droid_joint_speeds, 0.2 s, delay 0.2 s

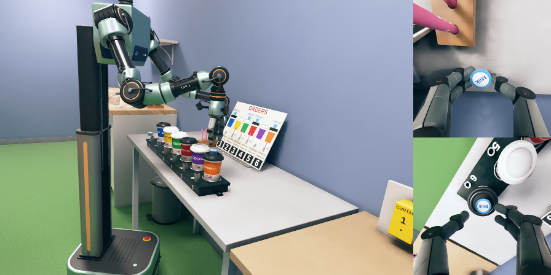R joints 22 21 89 21 -111 -73, 519 -363 203, 0 0 -100, 30 96 0, 45, tips 0 -32 146, 12 31 147, -12 31 147. L joints 28 11 52 9 -81 -66, 554 336 38, 0 0 -100, -51 86 0, 23, tips 0 20 145, 12 -20 147, -12 -20 147. Torso joints 915. Base. Camera 526 -1372 459, -3 97 -24, 100 5 7

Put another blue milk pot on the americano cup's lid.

[0.00, 0.00, -0.01, 0.00, 0.00, 0.00, 0.64, 0.000, 0.000, 0.000, 0.000, 0.000, 0.000, 0.000, 0.000, 0.000, -0.11, 0.09, 0.94, 0.11, -0.82, 0.16, 0.94, 0.000, 0.000, 0.000, 0.000, 0.000, 0.000, 0.000, 0.000, 0.000, 0.000, 0.000, 0.000, 0.00]
